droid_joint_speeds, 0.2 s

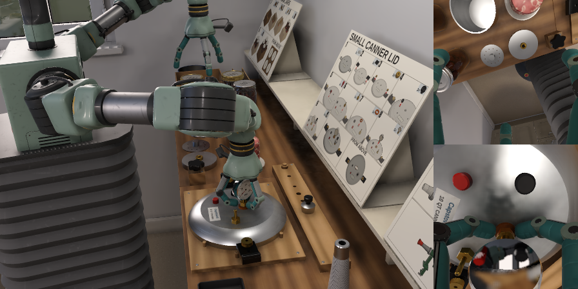R joints 102 47 -122 115 -114 78 -127, 441 -252 43, 0 0 -100, 99 -17 0, 26, tips 0 -22 132, 18 10 132, -18 11 132. L joints 114 36 -91 103 -110 122 -64, 459 161 299, 0 0 -100, 0 -100 0, 142, tips 0 82 147, 71 -41 147, -71 -41 147. Torso joints 405. Base. Camera 129 -1177 673, 24 87 -43, 96 -29 -5

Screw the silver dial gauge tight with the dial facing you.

[0.00, 0.00, 0.00, 0.00, 0.00, 0.00, 0.00, 0.88, 0.000, 0.025, 0.000, -0.020, -0.011, 0.001, 0.021, -0.010, 0.000, 0.00, 0.00, 0.00, 0.00, 0.00, 0.00, 0.00, 0.00, 0.000, 0.000, 0.000, 0.000, 0.000, 0.000, 0.000, 0.000, 0.000, 0.000, 0.000, 0.000, 0.00]
